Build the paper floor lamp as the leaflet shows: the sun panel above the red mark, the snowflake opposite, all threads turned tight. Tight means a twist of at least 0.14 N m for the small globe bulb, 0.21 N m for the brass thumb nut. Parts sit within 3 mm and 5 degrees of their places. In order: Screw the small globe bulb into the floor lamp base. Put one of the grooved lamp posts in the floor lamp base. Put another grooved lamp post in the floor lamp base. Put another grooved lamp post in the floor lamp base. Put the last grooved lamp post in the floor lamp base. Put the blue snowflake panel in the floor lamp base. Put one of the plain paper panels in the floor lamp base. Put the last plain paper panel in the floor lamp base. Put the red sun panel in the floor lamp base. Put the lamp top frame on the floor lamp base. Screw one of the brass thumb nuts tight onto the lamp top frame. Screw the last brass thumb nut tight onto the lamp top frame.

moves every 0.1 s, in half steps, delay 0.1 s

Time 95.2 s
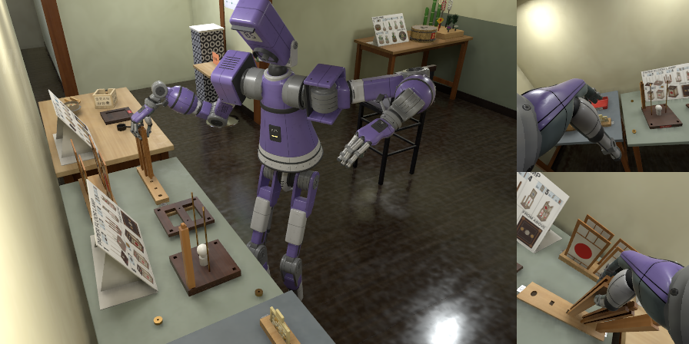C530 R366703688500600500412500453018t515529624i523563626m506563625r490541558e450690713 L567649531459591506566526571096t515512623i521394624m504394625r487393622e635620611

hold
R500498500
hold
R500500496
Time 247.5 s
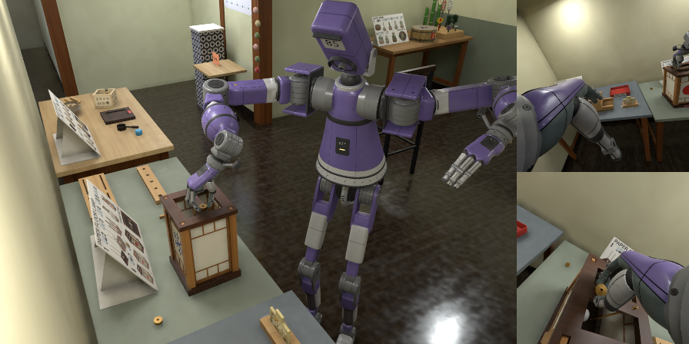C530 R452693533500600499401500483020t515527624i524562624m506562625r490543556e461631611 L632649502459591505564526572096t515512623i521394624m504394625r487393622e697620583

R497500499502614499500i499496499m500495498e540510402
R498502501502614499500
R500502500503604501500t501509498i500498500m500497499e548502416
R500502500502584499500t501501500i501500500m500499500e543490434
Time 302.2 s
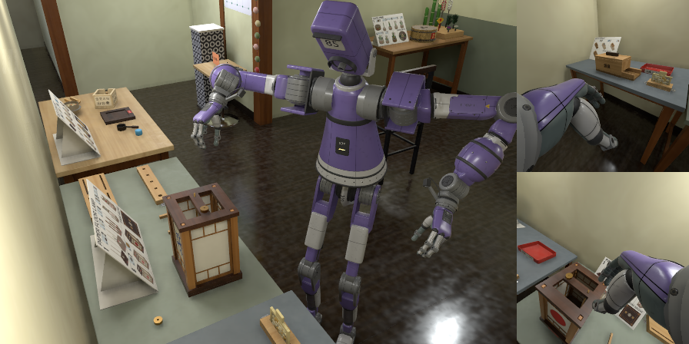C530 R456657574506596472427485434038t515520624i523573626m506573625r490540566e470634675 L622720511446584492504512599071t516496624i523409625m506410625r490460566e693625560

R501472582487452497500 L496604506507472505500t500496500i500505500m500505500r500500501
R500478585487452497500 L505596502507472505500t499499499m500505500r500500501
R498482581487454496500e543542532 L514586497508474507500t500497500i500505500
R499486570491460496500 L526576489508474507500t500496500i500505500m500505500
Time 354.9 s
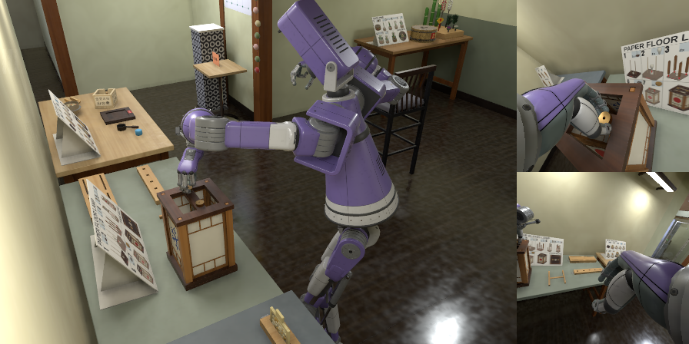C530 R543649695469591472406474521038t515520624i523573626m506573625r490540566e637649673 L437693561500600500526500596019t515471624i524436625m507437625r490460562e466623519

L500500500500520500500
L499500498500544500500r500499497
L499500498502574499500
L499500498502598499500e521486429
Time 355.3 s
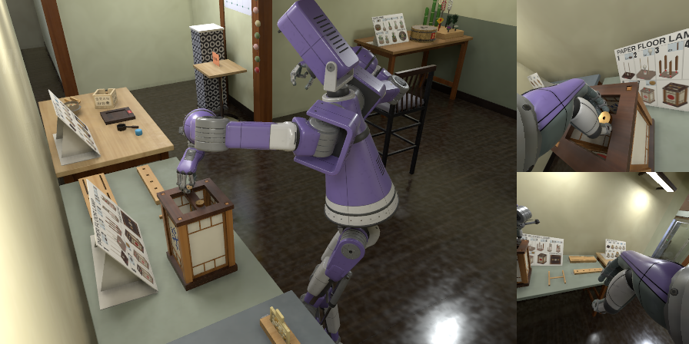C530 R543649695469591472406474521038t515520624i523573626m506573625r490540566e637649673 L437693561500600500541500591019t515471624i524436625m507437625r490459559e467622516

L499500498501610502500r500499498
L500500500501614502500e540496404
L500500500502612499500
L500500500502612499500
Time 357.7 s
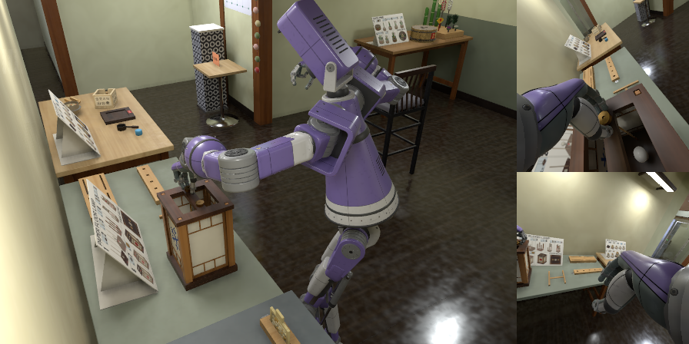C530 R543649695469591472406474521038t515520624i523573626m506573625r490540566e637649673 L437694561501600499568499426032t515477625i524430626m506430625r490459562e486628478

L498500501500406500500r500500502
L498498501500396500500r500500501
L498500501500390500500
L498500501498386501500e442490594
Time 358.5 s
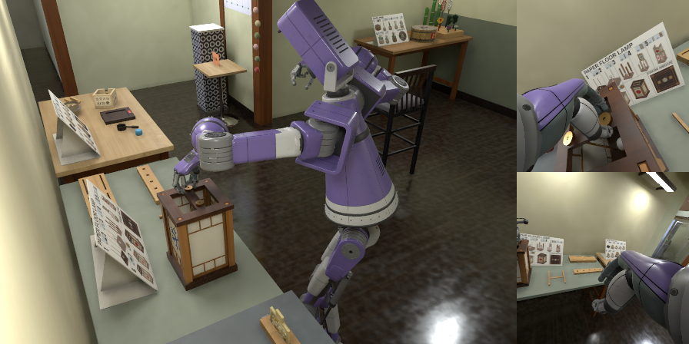C530 R543649695469591472406474521038t515520624i523573626m506573625r490540566e637649673 L437693561500600501576499565032t515477625i524430626m506430625r490460566e470629504

L501498502497422499500i500506500e486468565
L500496500499452498500t500494500i500506500m500505500
L502502499499480498500t500500499i500507500m500505500e497494517
Li500502500m500505500
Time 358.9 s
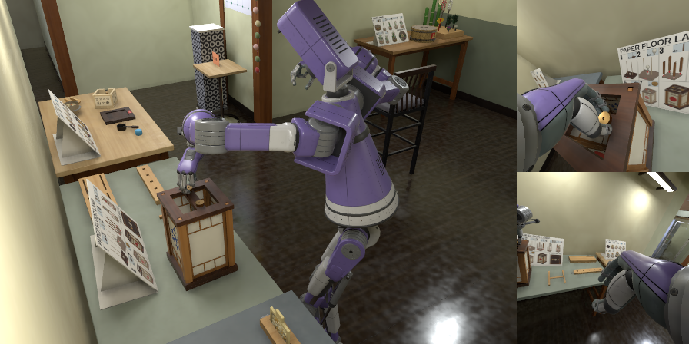C530 R543649695469591472406474521038t515520624i523573626m506573625r490540566e637649673 L437693561500600500529500596023t515473625i524436626m506434625r490460566e466625517

L500500500t501494499i499503499m500502499
Lt501487497i499504498m500503498r500500498
Lt502481495i499507497m499505497r500500497
Lt502483495m499506497
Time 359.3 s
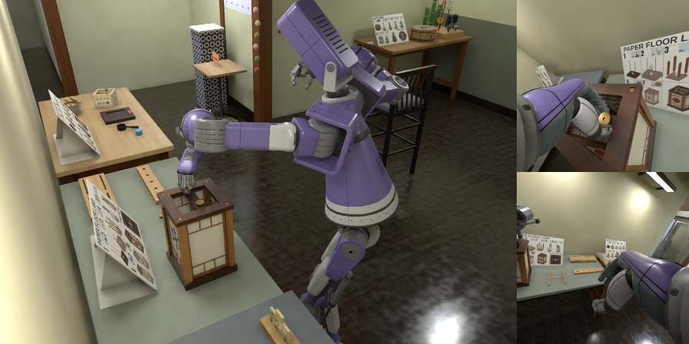C530 R543649695469591472406474521038t515520624i523573626m506573625r490540566e637649673 L437693561500600500527500596021t515472625i524437626m507436625r490460565e466624518

Li499508498m499507497r500500497
Lt501485496i498508498r500500497
L502500499500514500500
L502500499499538498500r500500497
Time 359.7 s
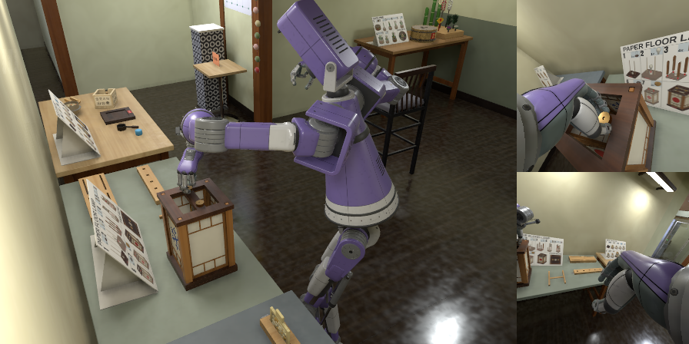C530 R543649695469591472406474521038t515520624i523573626m506573625r490540566e637649673 L437694561500600500531500595019t515471624i524437626m506436625r490460561e466624518

L501500497499566498500
L501500497500592500500r500499497e520486437
L501500497502610499500
L501500497502616499500e539494403
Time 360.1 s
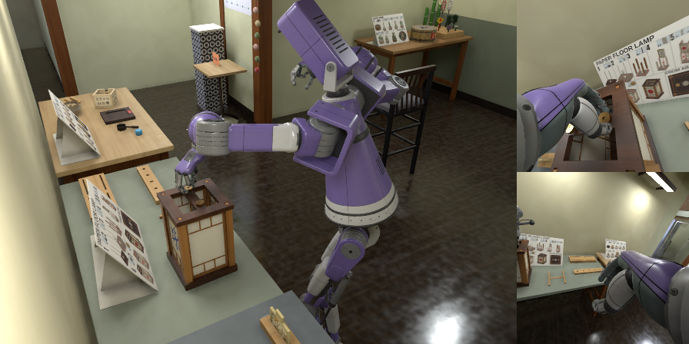C530 R543649695469591472406474521038t515520624i523573626m506573625r490540566e637649673 L437694561501600500581499559019t516471624i524437626m506436625r490459557e470622505

L502500499500616500500r500499499
L502500499500614500500
L502500499502612499500e557516412
L501500497503604501500t499485496r500499499
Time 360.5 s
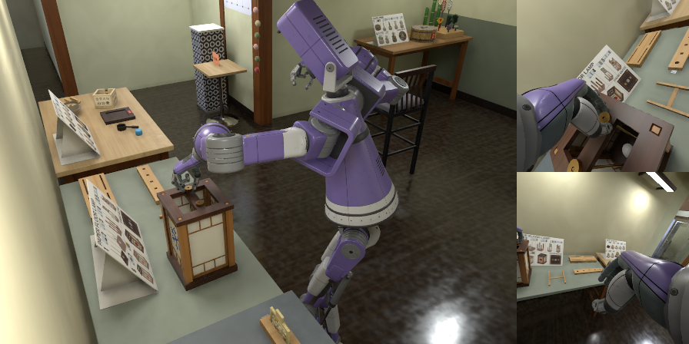C530 R543649695469591472406474521038t515520624i523573626m506573625r490540566e637649673 L437694561501600499599499488019t516471624i524437626m506436625r490458557e477623490

L501500497503596501500
L501500497502582499500
L499500498502574499500t498486496i499509497m501507498e511496490
L499500498502570499500
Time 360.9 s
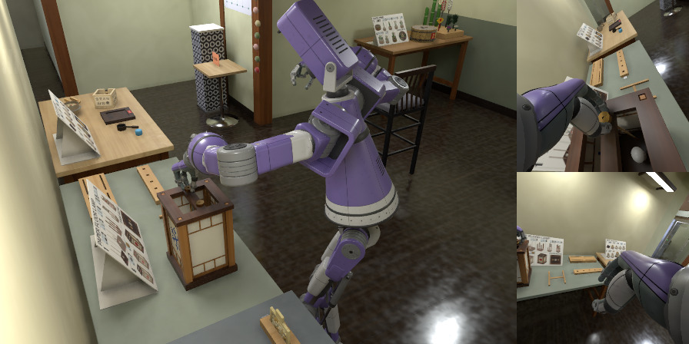C530 R543649695469591472406474521038t515520624i523573626m506573625r490540566e637649673 L437694561501600499571499429019t515470624i524437626m505435625r490457556e485625479

L499500498503570501500e496520502
L498500501503570501500e488538508
L498500501502570499500t500488497i499507498m499507498e483538515
L500500500500568500500t500495499i499503499m500503499
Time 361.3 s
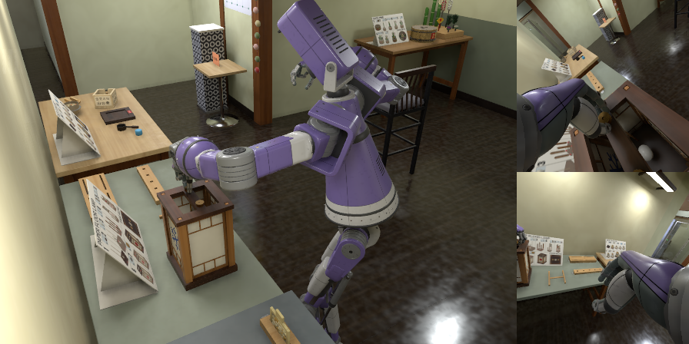C530 R543649695469591472406474521038t515520624i523573626m506573625r490540566e637649673 L437694561500600499526499403019t514470624i524437625m507435625r490457556e485628479

L500500500500558500500t501500500i500499500m500499500
L498500501502520499500t500501500
L498500501500474500500t500501500i500498500m500498500
L499500498500442500500t499501500i500497500m500497500
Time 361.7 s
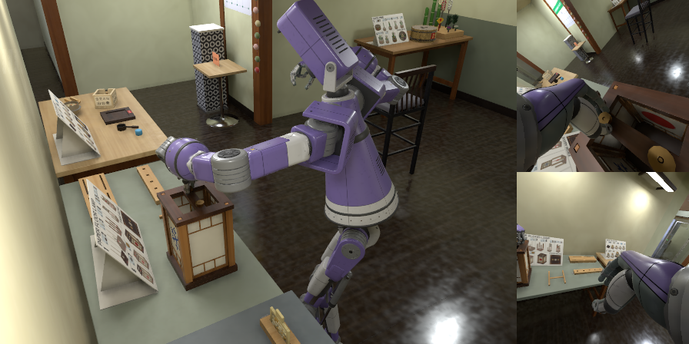C530 R543649695469591472406474521038t515520624i523573626m506573625r490540566e637649673 L437694561500600500505500400023t514473625i524436626m507434626r490457556e482632482

L500500500500428500500t500504500i500495500m500495500
L500500500500426500500i499494500m500497500r500502505
L503500501500426500500i499496500r500501505
L503500501500424500500i500499500r500500507
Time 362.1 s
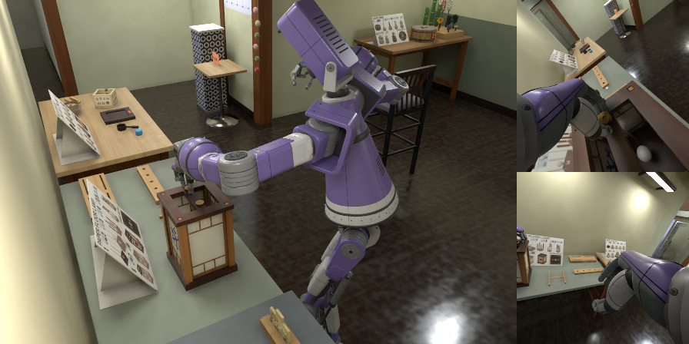C530 R543649695469591472406474521038t515520624i523573626m506573625r490540566e637649673 L437694561501600499556499417032t514476625i524429626m507430626r490459559e486631477

L500500500500422500500t501500500i500501500r500501506
L498498501500416500500
L498500501498408501500r500501503
L498500501499400503500
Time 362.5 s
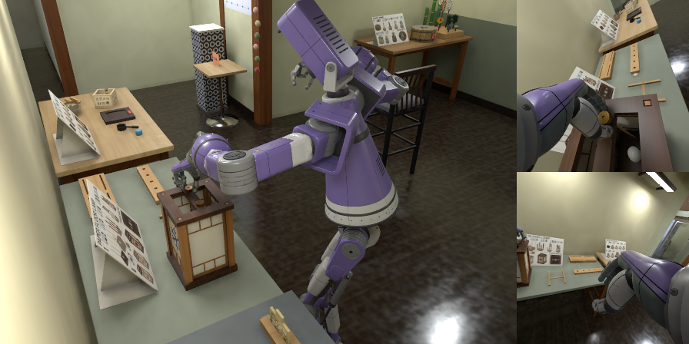C530 R543649695469591472406474521038t515520624i523573626m506573625r490540566e637649673 L437694561501600500590499457031t515476625i524430626m507430626r490460565e485631479

L498500501498392501500e444494575
L498500501498388501500
L498500501497386499500e446498598
L500500500497384499500
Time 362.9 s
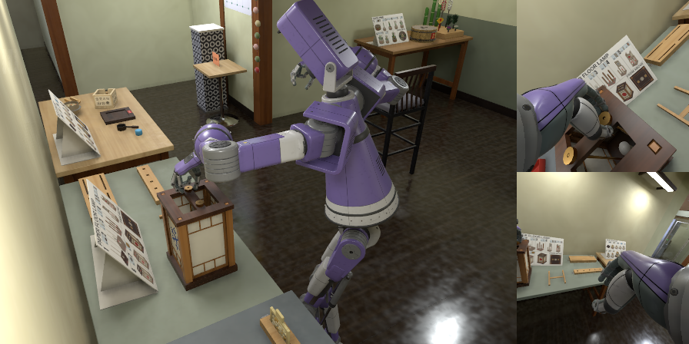C530 R543649695469591472406474521038t515520624i523573626m506573625r490540566e637649673 L437694561500600501589499545031t515476625i524430626m507430626r490459566e472631498

L503502501497384499500e462486599
L504504500496398497500t500494500i500506500m500506500e473462589
L501498502497420499500e486452570
L500496500497450499500t500494500i500506500m500506500e495464545
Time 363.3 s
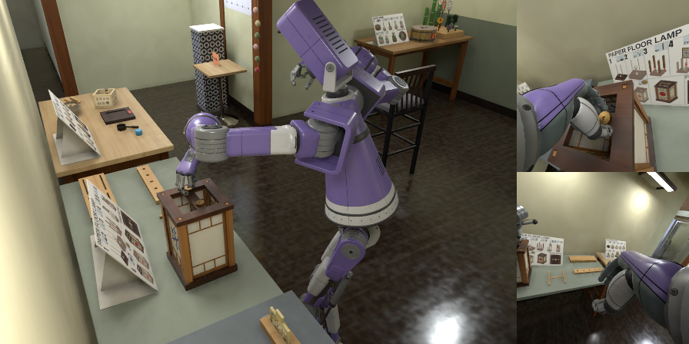C530 R543649695469591472406474521038t515520624i523573626m506573625r490540566e637649673 L437694561500600500536500593024t515473625i524434626m507434626r490459566e466625516

L500500500499478498500t500499500i500506500m500506500
L500500500500494500500i500501499m500506499
Lt501494499i500503499m500502499
L500500500t502488497i499504498m499503498r500500499
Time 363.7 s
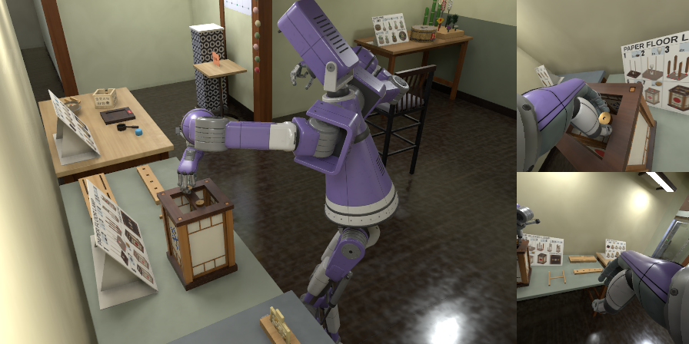C530 R543649695469591472406474521038t515520624i523573626m506573625r490540566e637649673 L437694561500600500526500596022t514474625i524436626m507437626r490459566e466623518

Lt502482495i499507498m499505497r500500497
Lt502482495i498508498m499507497
Lr500500497
Lr500500497
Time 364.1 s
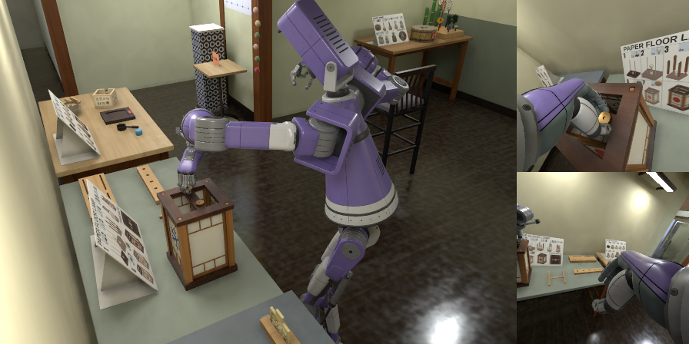C530 R543649695469591472406474521038t515520624i523573626m506573625r490540566e637649673 L437694561500600500527500596019t513471625i524437625m506437625r490459563e466623519

L500500500500512500500
L500500500500534500500r500500497
L499500498500564500500
L497500499500592500500i499509497r500499497e517482440
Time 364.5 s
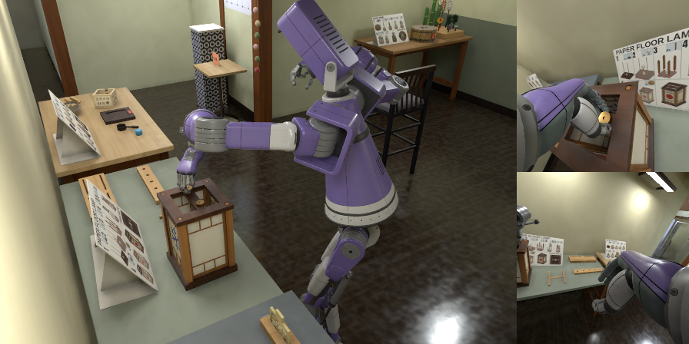C530 R543649695469591472406474521038t515520624i523573626m506573625r490540566e637649673 L437694561500600500550500586019t514471625i523436626m506438625r490459559e467622514

L497500499502608499500
L500500500502614499500
L500500500500614500500t502484495i499508498m500505498r500499498e545502402
L501500502500616500500
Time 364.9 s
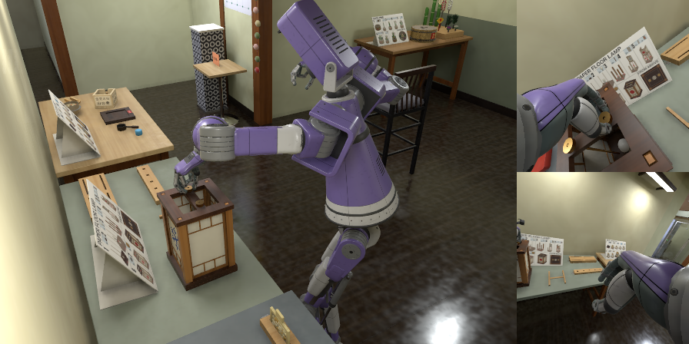C530 R543649695469591472406474521038t515520624i523573626m506573625r490540566e637649673 L437694561501600499597500523019t515471625i524437625m506438625r490458557e474621496

L501500502502612499500e557530407
L500500500502606499500
L500500500502596499500
L501500502502586499500
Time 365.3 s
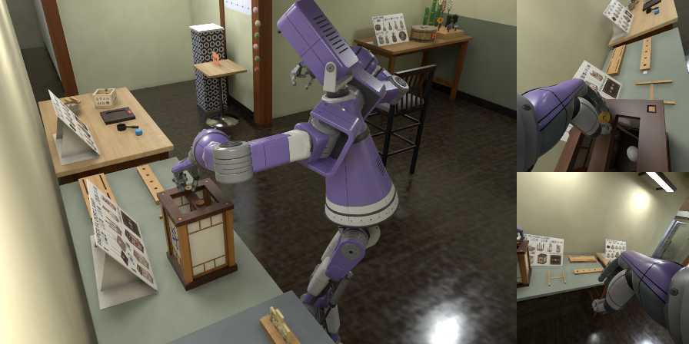C530 R543649694469591472406474521038t515520624i523573626m506573625r490540566e637649673 L437694561501600499589499455019t515470624i524436626m506437625r490458556e482625482

L501500502502578499500
L500500500502572499500
L500500500500570500500
L501500502500572500500
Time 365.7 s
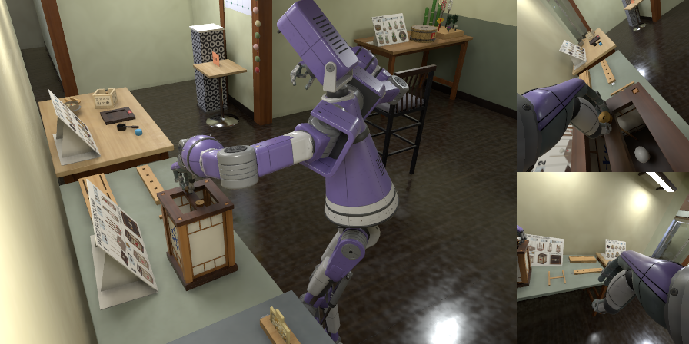C530 R543649695469591472406474521038t515520624i523573626m506573625r490540566e637649673 L437694561501600499551499414019t514471624i524436626m506437625r490458556e486627478

L501500502500570500500t501487497r500499500e482522518
L503500501502566499500t500495499i500503499m500502499
L503500501502560499500t500501500i500499500m500499500r500501500
L503500501500522500500r500501500
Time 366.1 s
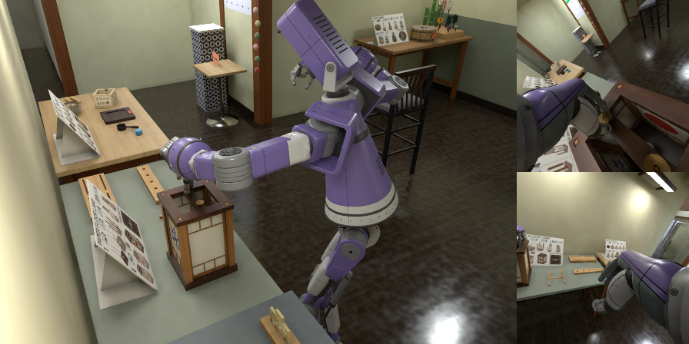C530 R543649695469591472406474521038t515520624i523573626m506573625r490540566e637649673 L437694561501600500498500400021t514472625i524436626m506437625r490457556e481631483

L502500499500474500500t500501500i500498500m500498500
L502500499500444500500t500501500i500497500m500497500
L500500500498432501500t501504500i500495500m500495500
L500500500498426501500m500495500r500501505
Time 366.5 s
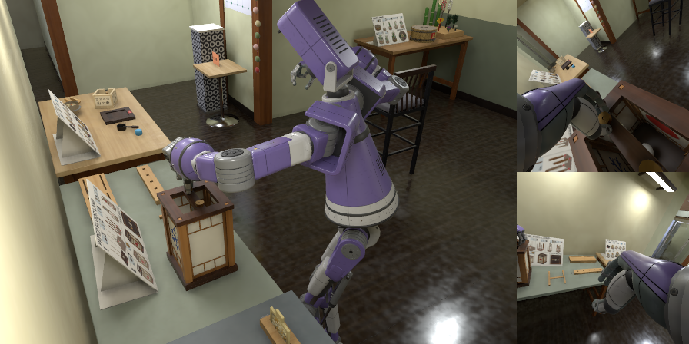C530 R543649695469591472406474521038t515520624i523573626m506573625r490540566e637649673 L437694561501600499524499403025t514474625i524433626m506434625r490458556e483630481

L500500500500426500500t501502500
L501500502501426502500m501499500r500501505
L500498500501426502500r500501506
L498498501500418500500
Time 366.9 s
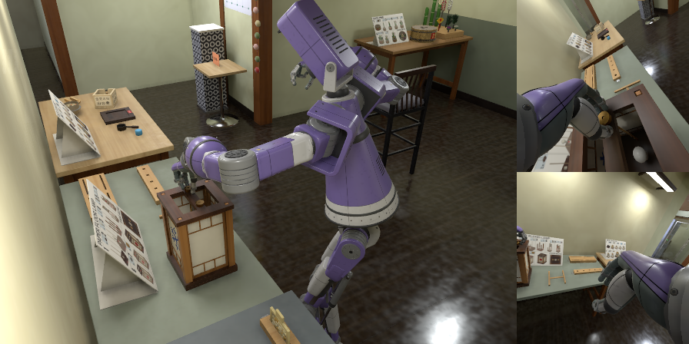C530 R543649695469591472406474521038t515520624i523573626m506573625r490540566e637649673 L437694561501600499575499434031t515476625i524430626m506430625r490459562e486630478

L498500501500408500500e470492535
L498500501498402501500
L498500501498394501500r500500501
L500502500498388501500e442492589
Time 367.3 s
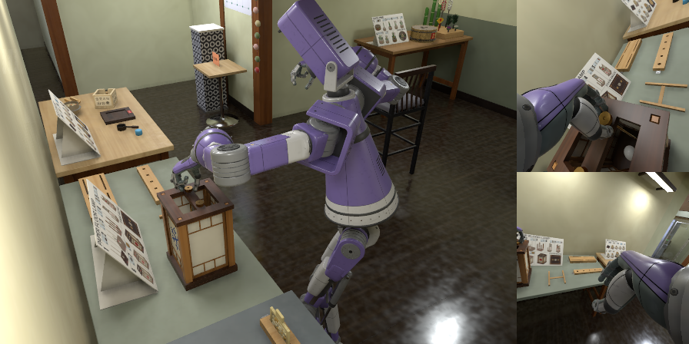C530 R543649695469591472406474521038t515520624i523573626m506573625r490540566e637649673 L437694561501600500600499490031t515476625i524430626m507430625r490460565e481628484

L498500501498386501500
L500500500497384499500e452500602
L503500501497388499500
L503500501497394499500t500494500i500506500m500504500e473486589
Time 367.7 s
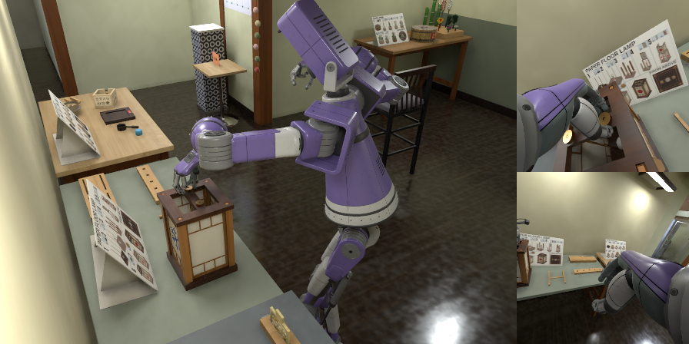C530 R543649695469591472406474521038t515520624i523573626m506573625r490540566e637649673 L437693561500600501566499575031t515476625i524430626m507430625r490460566e468629508

L503502501496416497500i500507500m500505500e482470572
L501498502497442499500t500494500i500507500m500505500e491472549
L500500500499472498500t500499499i500507499m500505500
L500498500500492500500t500498499i500503499m500501500
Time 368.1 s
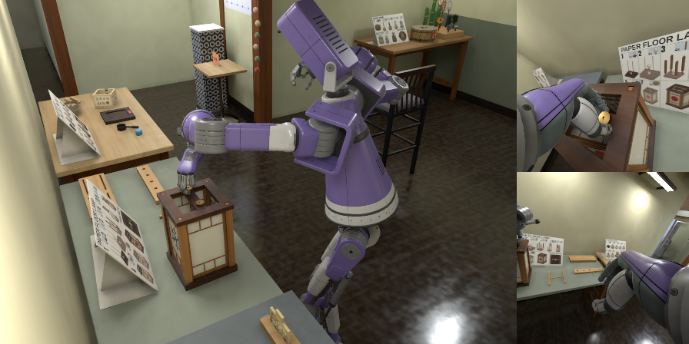C530 R543649695469591472406474521038t515520624i523573626m506573625r490540566e637649673 L437694561500600500527500596022t515472625i524436626m507435626r490460566e466624518

Lt501493498i499505498m500503498r500500499
Lt501486497i499506498m500504498r500500497
Lt502483496i498508498m499506498
Lr500500497
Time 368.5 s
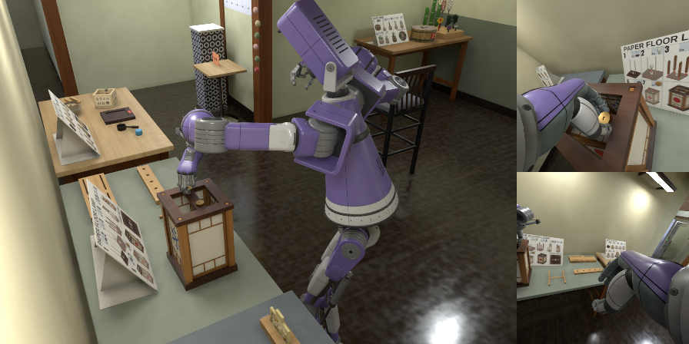C530 R543649695469591472406474521038t515520624i523573626m506573625r490540566e637649673 L437694561500600500526500596020t515471624i525437626m507436625r490460564e466624518

Li498509498m499506498r500500497
Li498510497
L499500498500508500500r500500497
L501500497500530500500
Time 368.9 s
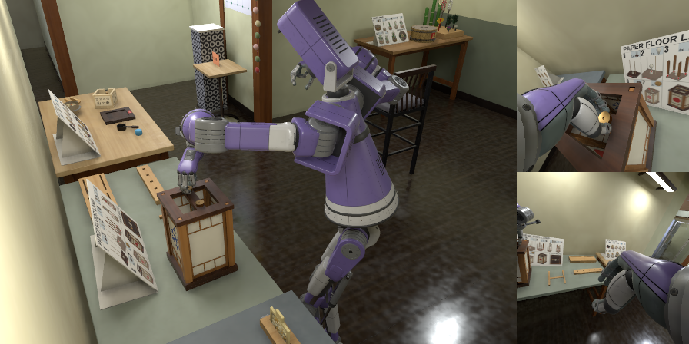C530 R543649695469591472406474521038t515520624i523573626m506573625r490540566e637649673 L437694561500600500527500596019t515471624i524437626m506436625r490460561e466624519

L501498497502558499500i498509497r500499497e509486464
L501500497502588499500
L500500500500606500500e526486422
L500500500500614500500t500485495m501504498r500499498
